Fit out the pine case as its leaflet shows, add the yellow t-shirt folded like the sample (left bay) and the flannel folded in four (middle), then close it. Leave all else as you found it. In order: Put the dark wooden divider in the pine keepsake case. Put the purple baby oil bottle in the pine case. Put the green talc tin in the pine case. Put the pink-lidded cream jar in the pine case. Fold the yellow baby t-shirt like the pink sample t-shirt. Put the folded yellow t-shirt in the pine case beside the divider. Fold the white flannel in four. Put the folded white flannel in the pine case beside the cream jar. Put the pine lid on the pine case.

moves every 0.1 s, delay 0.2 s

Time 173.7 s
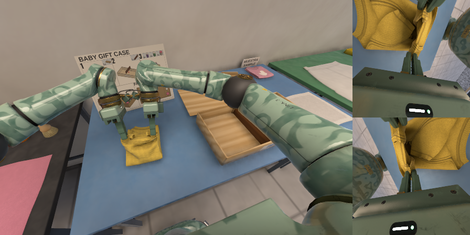C548 R477601322502588452481547586005e543552322 L449601316518588456519453414004e404550277 E482548

R497512511 L498512512
R498510509 L498511510
R499506505 L498506505
hold
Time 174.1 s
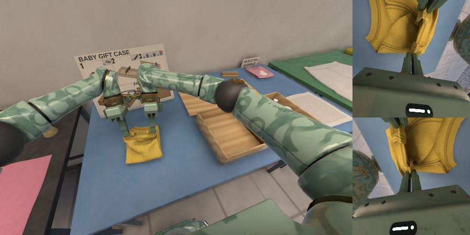C548 R475606328502588452481547586005e538554321 L448606322518588456519453414004e410551280 E482548

hold
L501500499
hold
hold
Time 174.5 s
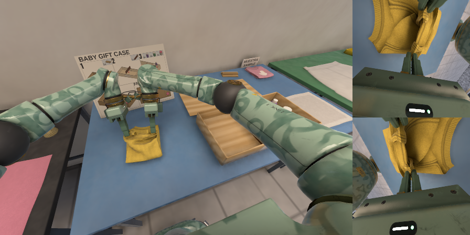C548 R475607329502588452481547586005e537555320 L448607323518588456519453414004e411551281 E482548

hold
hold
L500499500
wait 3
R500502504 L500502503
R499505508 L500505507
R499508510 L499508509
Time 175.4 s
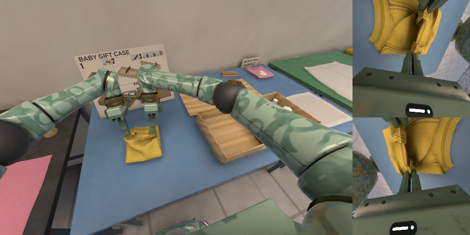C548 R475607329502588453481547586005e537555320 L448607323518588456519453414004e411551281 E482548

R499508511 L499508510
R499508511 L499509510
R499509510 L499509510
R499509510 L499508509
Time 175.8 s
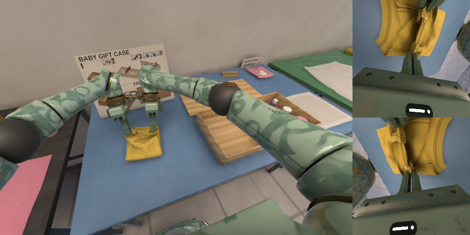C548 R475610334502588452481547586005e533556319 L448611327519588456519453414004e417552283 E482548

R498507509 L499507508
R498506507 L499507506
R499505505 L500505505
R500502503
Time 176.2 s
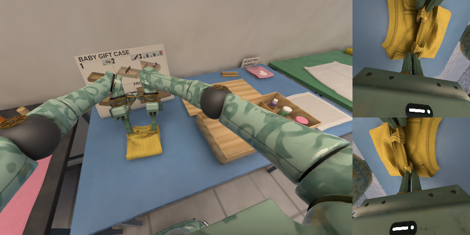C548 R474614338502588452481547586005e526556316 L447614331519588456519453414004e427553285 E482548

R500500501
hold
hold
R501499499501500500509 L500499499501500500510
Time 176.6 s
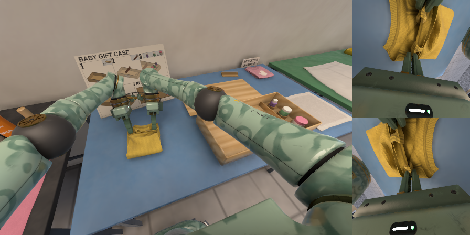C548 R474615340501588452481547586005e522556314 L447616333518588456519453414004e432553286 E482548

R501498498502500500519 L500498498502500500520
R501498497503500501500 L500498497503500501500
R500498497505500502500 L501498498504500501500
R500499502507500502500 L500499502507500501500
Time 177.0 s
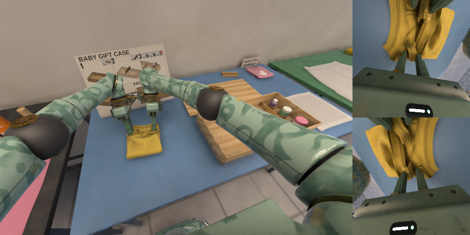C548 R474615339502589454481546587024e525556315 L447616332518589458519454413024e428553285 E482548

R499501506509500502500 L498501506510500502500
R497502510511501503500 L497502510511500502500
R497502513511500503500 L497501513511500502500
R497501515511500503500 L498500515511500502500
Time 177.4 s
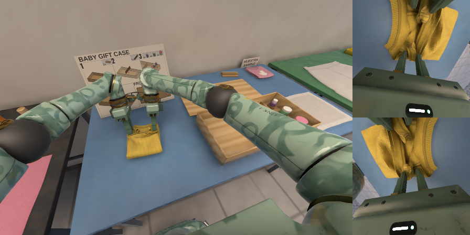C548 R474615341499593463480536591024e532557318 L447616333516593467520464409024e419554283 E482548

R496500514511500503500 L497501515512500503500
R496500514511500503500 L497500514512500503500
R497500514511500502500 L497499514511499502500
R498499508507500501500 L498499509
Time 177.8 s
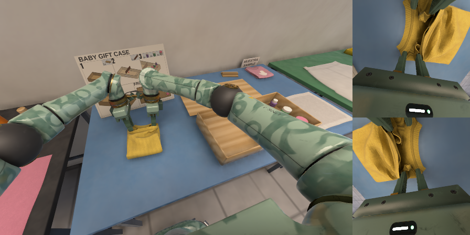C548 R472616347495598480479519596024e536557319 L445616340512598483521481404024e415555281 E482548

R499499502 L499500502502500500500
hold
hold
L500499500
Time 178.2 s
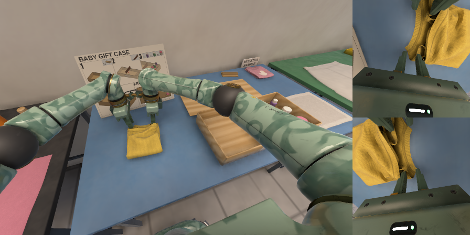C548 R471616351494599490478509597024e537557319 L444616344511599493522491403024e413555280 E482548

hold
hold
R499498504502500501500 L499498504502500501500
R498495509504500501500 L498495508504500501500
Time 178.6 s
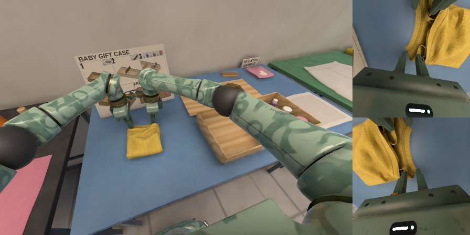C548 R471616351494599490478509597024e537557319 L444616344511599493522491403024e413555280 E482548

R499488510505500501500 L499488509505500501500
R499481505504500501500 L499481505504500501500
R500478497504500501500 L501478497504500501500
R502479488504500501500 L503479488504500501500e480498491
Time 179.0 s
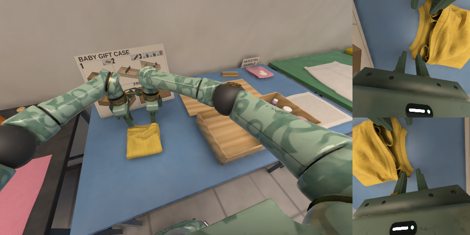C548 R471613354492600494478504598024e537556320 L444614347509600498522496402024e413554280 E482548

R505484477504500502500 L506484477504500500500
R507490469504500502503 L508489470504500500503
R507491466503500501500 L509492468504500500500
R506492466503500501500 L509492467504500500500
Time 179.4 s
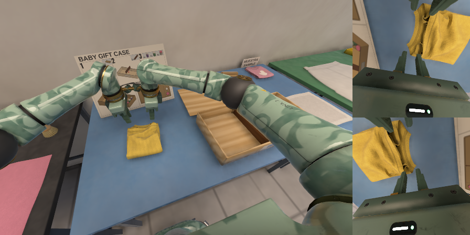C548 R472605349490600501478497598024e544552322 L445605342508600504522503402024e404553277 E482548

R506493467503500501500 L508493467503500500500
R507494467503500501500 L508495467503500500500
R508499467502500501500 L508500467503500500500
R507504466502500501500 L508505467503501500500
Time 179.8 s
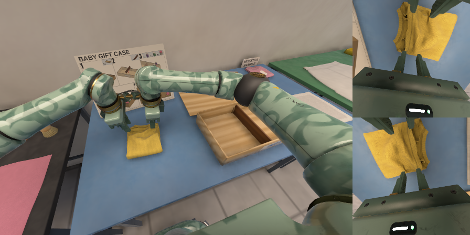C548 R474601335488599507479490597027e552551323 L449602328508599511522509403027e395554270 E482548

R507507466503500501500 L508507467503501501500
R507507468503500500500 L507507468502500501500
R507509474502500500500 L506509474502500500500
R505511481e501510498 L505512481
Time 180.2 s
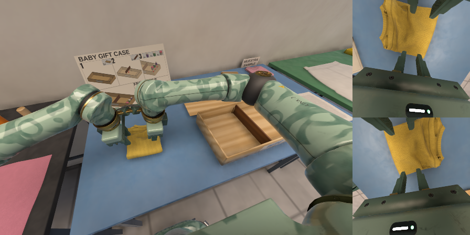C548 R477603320486598512479485597027e556550324 L452603313507598517521515403027e389557264 E482548

R503512489500499500500 L503512489500500500500
R501511495 L501511495
R500506498500500500500
L500501500
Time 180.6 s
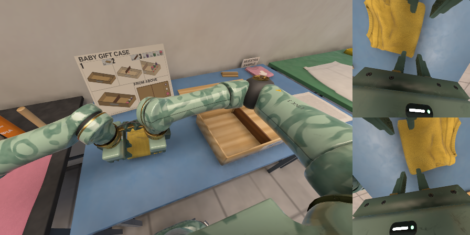C548 R479608312486598514479483596027e556554323 L454608305507598519521517404027e387561261 E482548

hold
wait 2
L500500499
R500501500 L500501499
R500503501 L500503500
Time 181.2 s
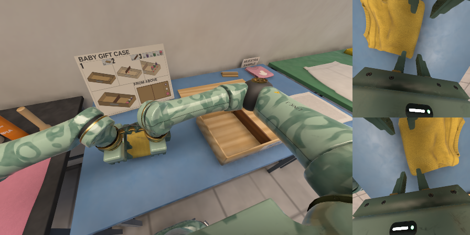C548 R479609311486598514479483596027e556555323 L454610305507598519521517404027e387562260 E482548

R500506502 L500506501
R500509503 L500509501
R499511503 L500512501
R499512503 L500514501
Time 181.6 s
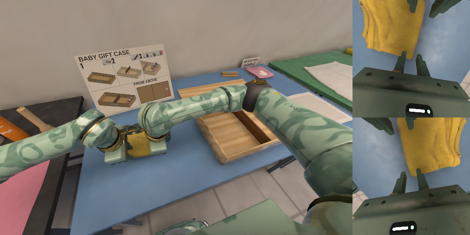C548 R479611312486598514479483596027e556556322 L454612305507598519521517404027e387563260 E482548

R499513503 L500514501
R499512502 L500512502
R500509502 L500510501
R500507501 L500507501
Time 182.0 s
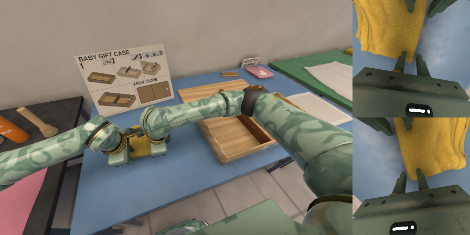C548 R479617314486598514479483596027e556560321 L454618306507598519521517404027e388566259 E482548

R500504500 L500504500
hold
hold
L500500500
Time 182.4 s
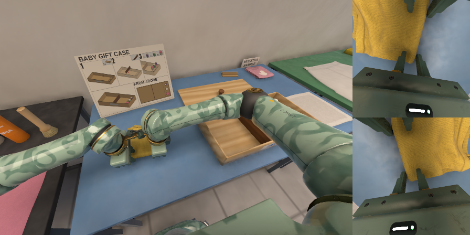C548 R479620314486598514479483596027e556562321 L454621306507598519521517404027e388568258 E482548

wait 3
R500502500 L500502500
R500503500500500500496 L500503500500500500496
R500502500 L500502500
R500502501500500500494 L500501501500500500495
R499502502
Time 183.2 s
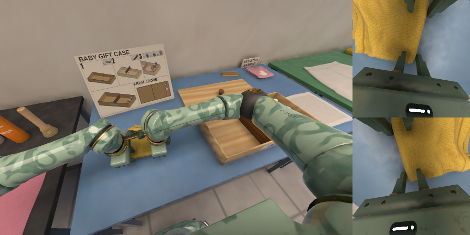C548 R479620314486598515479483596024e556562321 L454621306507598519521517404023e388568258 E482548

R499502502500500500494 L499502502500500500494
R500502502
R500502502499500500493 L499502502499500500493
R500502503499500500493 L499502503499500500493
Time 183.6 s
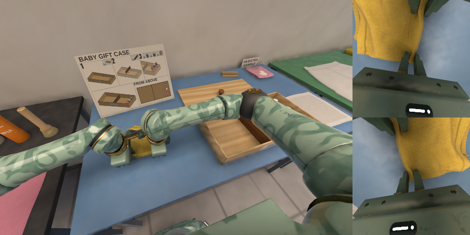C548 R478620315486598515479482596014e556562321 L454621307507598520521518404014e388568259 E482548

R499502504 L499503504
hold
hold
hold
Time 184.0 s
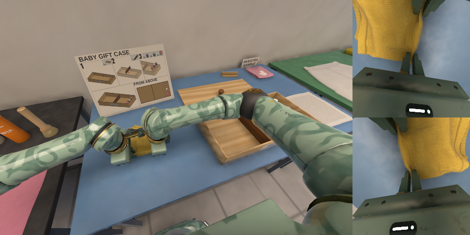C548 R478620316486598514478483596007e556562321 L453621308507598519521517404008e389568259 E482548

hold
R500499501 L499500500
R500495501 L499496500
R500490501 L499491501
R500486501 L500486501
R500482502 L500481501
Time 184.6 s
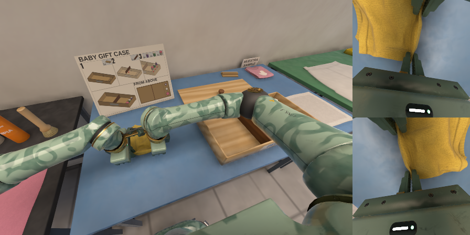C548 R478619316486598514478483596006e556562321 L453620308507598519521517404007e389567259 E482548

R500479503 L499478502499500500500
R499478504499501499500 L499478504
R499479505498500499500 L499479505498500500500
R499480506498500499500 L499479505
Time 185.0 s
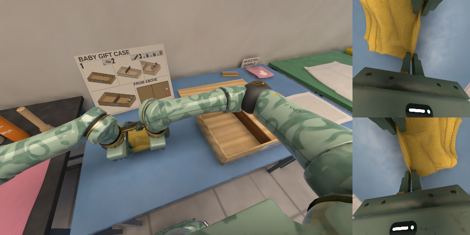C548 R478611317486598514478483596006e556556322 L453612309507598518521516404007e388563261 E482548

R499480506498500499500 L499479506498500500500
R498479506498500500500 L498479507498500500500
R498479508497500500495 L498479507498500499500
R499480509497500499500 L499480507497500499500
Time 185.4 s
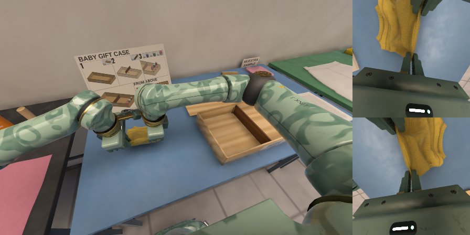C548 R477602320487599511479486597006e555550324 L453603311507599516521514403007e389558264 E482548

R498481508498500499500 L499481508497500500500
R498482507498500499500 L498482508498500500500
R499485506498500499500e498494500 L498484506498500500500
R499488505 L499488504498500500500
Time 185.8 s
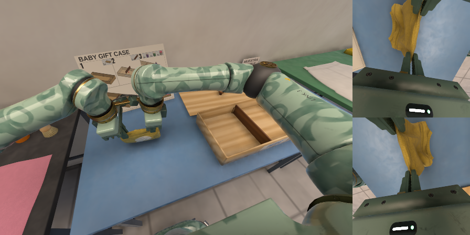C548 R477593323488599507479490597004e555544324 L452594315508599512521510403007e390552267 E482548

R500492503499500500500 L499492503
R500496501 L499496502
L500498500
hold
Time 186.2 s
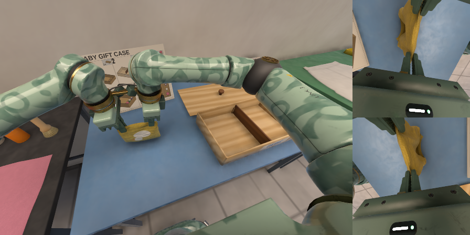C548 R476588326488599505478493597004e554541325 L451589317508599509521507403007e391548269 E482548

hold
hold
R500495500500499500500 L500495499499499499500
R501490500499498500500 L501490498499498499500
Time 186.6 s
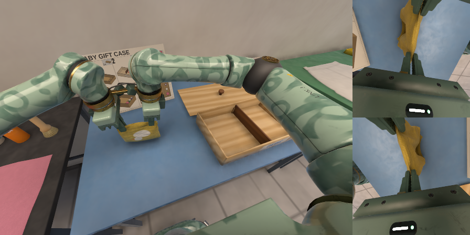C548 R476588326488599505478493597004e554541325 L451589318508599509521507403007e391548269 E482548

R501485500498497499500 L502485497499496500500
R502480499498495499500 L503481495498495500500
R502477496498495499500 L504477493498495500500
R504476493498496499500 L505476489498496499500
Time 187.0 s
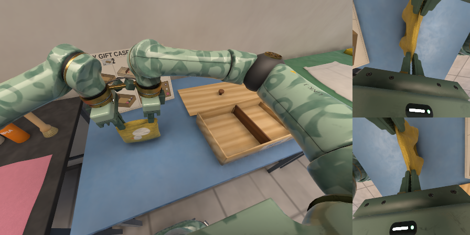C548 R476583326489599502475495597004e554539325 L452584317509599508526505404007e391546269 E482548

R507478487 L507478484498498499500
R509480482499499499500 L508480481
R509481480498499499500 L509481479498500500500
R509482479 L509483478
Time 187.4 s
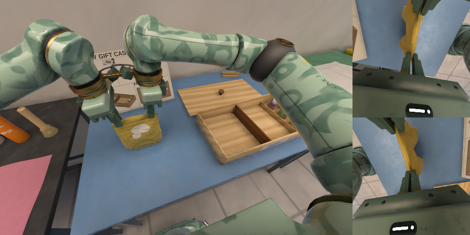C548 R478573321489599500470497595004e555532324 L454574311509599506530503405007e392540270 E482548

R510485477498500499500 L509485477498500499500
R510488476 L510487476
R510491475 L510490475
R511493473 L510493473
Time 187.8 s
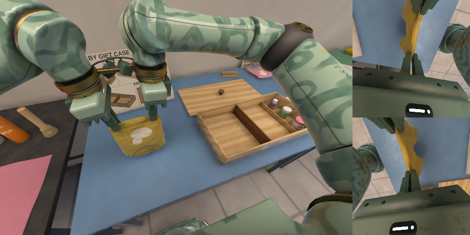C548 R482566312490599497469499595004e557524324 L458567302510599504530500405007e392537270 E482548

R511494473e505494499 L510495473
R511494474 L510496473
R510495476 L509496476
R509496479 L508496478
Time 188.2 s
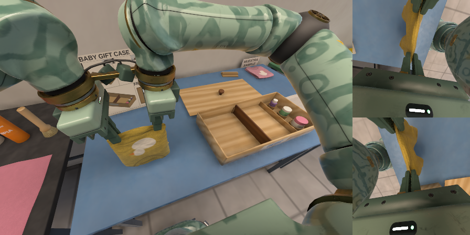C548 R487563300490599497469499595004e560520323 L463564290510599504530500405007e392536271 E482548

R507497483 L507497483
R504498489 L504498489
R502499495 L502498495
hold
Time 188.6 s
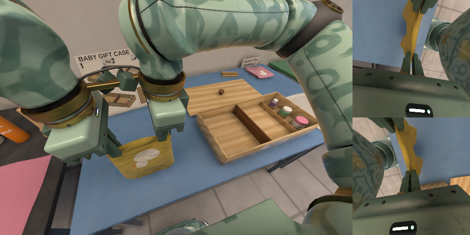C548 R490561292490599497469500595004e561516322 L466562282510599504530500405007e395536273 E482548

hold
L500500499
hold
hold
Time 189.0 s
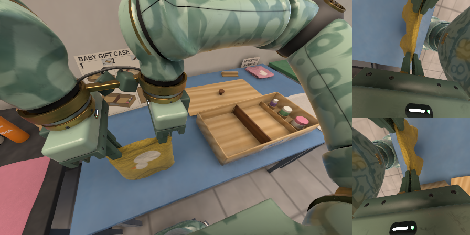C548 R490561291490599497469500595004e561516321 L466562281510599503530500405007e395536273 E482548

hold
hold
hold
hold
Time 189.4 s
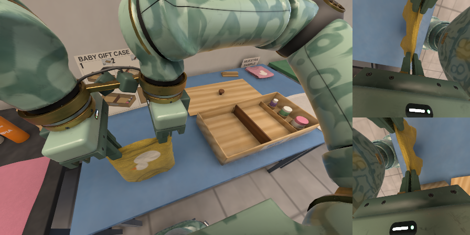C548 R490561291490599497469500595004e561516321 L466562281510599503530500405007e395536273 E482548

hold
hold
hold
hold
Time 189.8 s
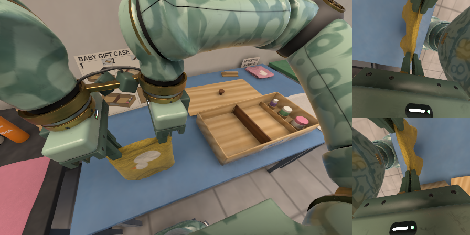C548 R490561291490599497469500595004e561516321 L466562281510599503530500405007e395536273 E482548

hold
hold
hold
B500499500
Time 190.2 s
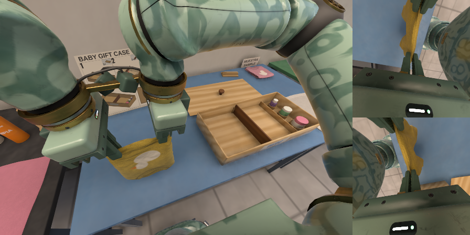C548 R490561291490599497469500595004e561516321 L466562281510599503530500405007e395536273 E482548

B499495500
B498488500
B497481500
B496474500
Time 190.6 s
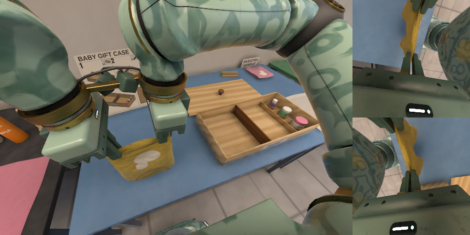C548 R490561291490599497469500595004e561516321 L466562281510599503530500405007e395536273 E482548

B495468501
B493463501
B493458501
B492453500
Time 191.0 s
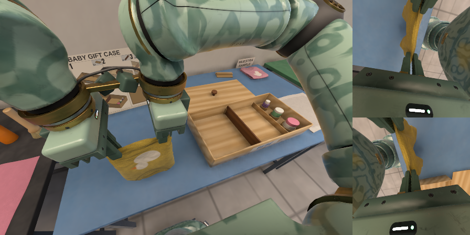C548 R490561291490599497469500595004e559516321 L466562281510599503530500405007e393536273 E482548

B492450500
B491447501
B491445501
B490444501
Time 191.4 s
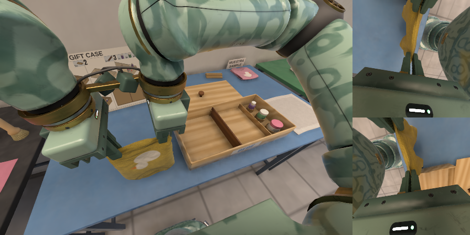C548 R490561291490599497469500595004e558516321 L466562281510599503530500405007e392536272 E482548

B490444501
B491445501
B491446500
B492449500
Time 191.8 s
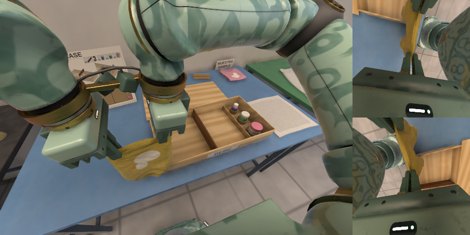C548 R490561291490599497469500595004e558516321 L466562281510599503530500405007e392536272 E482548

B492453501
B493456501
B494461501
B494467500
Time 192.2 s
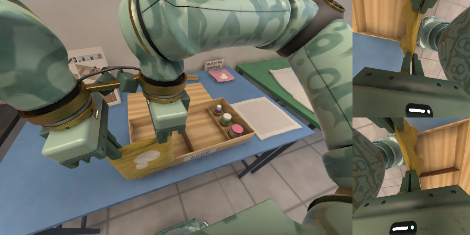C548 R490561291490599497469500595004e558516321 L466562281510599503530500405007e392536272 E482548

B495473500
B497479500
B498486500
B499493500
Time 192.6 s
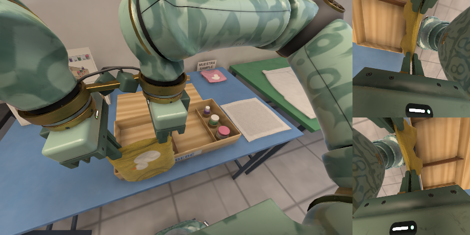C548 R490561291490599497469500595004e559516321 L466562281510599503530500405007e394536273 E482548

hold
hold
hold
hold
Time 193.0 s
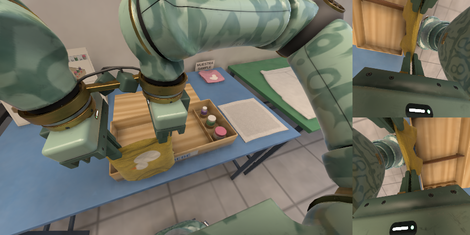C548 R490561291490599497469500595004e561516322 L466562281510599503530500405007e395536273 E482548

hold
hold
hold
hold
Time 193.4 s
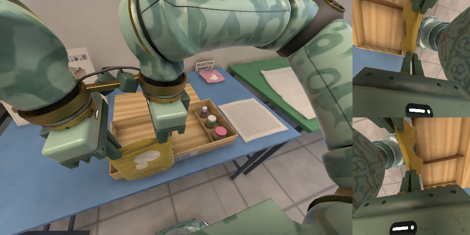C548 R490561291490599497469500595004e561516321 L466562281510599503530500405007e395536273 E482548

hold
hold
hold
R500500496498500499500 L500500496498500499500
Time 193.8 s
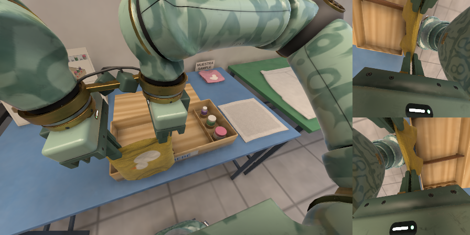C548 R490561291490599497469500595004e561516321 L466562281510599503530500405007e395536273 E482548

R499501493495500498500 L499501492495500499500
R498502489492500497500 L498502488492500498500
R498503486490500497500 L498503486491500497500
R497507486490500497500 L497508486490500497500
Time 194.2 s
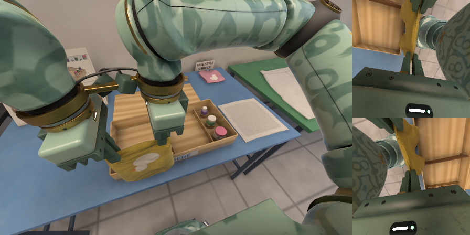C548 R490562289492599492469505595004e560516322 L466563279511599498530495405007e395537273 E482548

R496513488491500497500 L496513488491500497500
R496517491493500498500 L495517491493500498500
R495519495495500499500 L495519494495500499500
R495519498496500499500 L495519498496500499500
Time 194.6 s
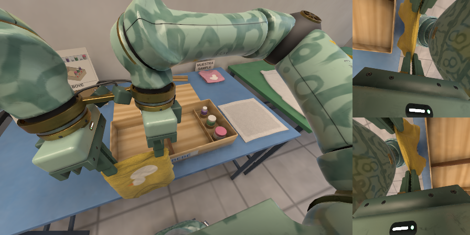C548 R488566284496597478470520593003e557520323 L465567273516598485530480407007e393544270 E482548

R495517502497500499500 L494517503496500499500
R495512510 L493512510
R494508516 L494508516
R495506517 L495506517
